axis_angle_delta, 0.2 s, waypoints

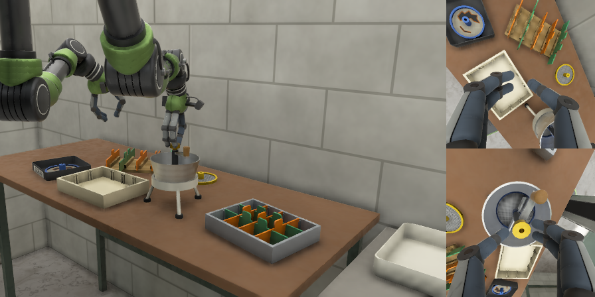R 485 242 204, -11 -8 -99, -79 -59 14, 36, tips 0 -27 145, 12 26 147, -12 26 147. L 390 505 253, 29 25 -92, 92 -36 19, 22, tips 0 20 145, 12 -19 147, -12 -19 147. Base. Camera -125 -812 497, 58 77 -25, 80 -59 3

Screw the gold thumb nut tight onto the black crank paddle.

right position: 0.1 0.0 0.0; rotation: -0.01 0.13 0.99 0.7; gripper: 3.7; thumb: 0.0 0.0 0.0; index: 0.0 0.0 0.0; middle: 0.0 0.0 0.0
left position: 0.0 0.0 0.0; gripper: 2.2; thumb: 0.0 0.0 0.0; index: 0.0 0.0 0.0; middle: 0.0 -0.1 0.0
base: 0.0 0.0 0.0
